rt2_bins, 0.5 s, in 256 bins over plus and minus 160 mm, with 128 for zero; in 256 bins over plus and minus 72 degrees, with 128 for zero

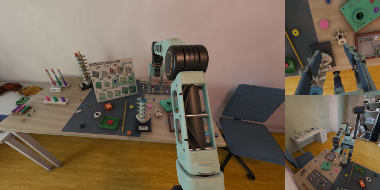R 635 33 236, -1 0 -100, 0 -100 0, 61. Base. Camera 6 133 702, 77 -2 -63, -2 -100 0

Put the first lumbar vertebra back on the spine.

0 105 96 51 129 128 137 143 128 128 128
